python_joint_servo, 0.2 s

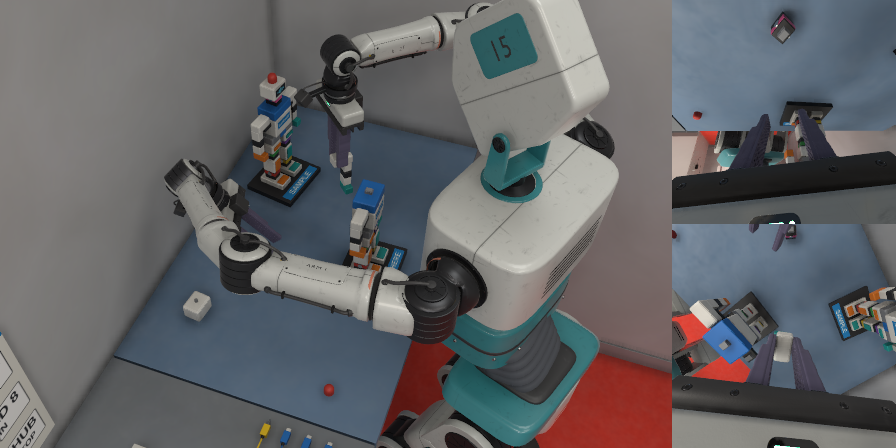R joints 111 14 -97 81 -70 92 0, 474 -29 279, 1 0 -100, 92 -40 0, 26. L joints 89 27 -104 51 -48 97 61, 489 165 140, -48 -40 -78, 64 -77 0, 46. Torso joints 339. Base. Camera -293 857 1389, 43 -50 -75, -75 -66 1
right.servo_j([1.939, 0.242, -1.685, 1.417, -1.219, 1.602, -0.003])
right.gripper.move(0.026)
left.servo_j([1.546, 0.474, -1.810, 0.889, -0.834, 1.687, 1.067])
left.gripper.move(0.046)
torso.move(0.339)
base.move(0.000, 0.000, 0.000)

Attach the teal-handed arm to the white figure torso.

right.servo_j([1.929, 0.307, -1.671, 1.507, -1.237, 1.601, -0.131])
right.gripper.move(0.000)
left.servo_j([1.565, 0.419, -1.840, 0.868, -0.925, 1.681, 0.979])
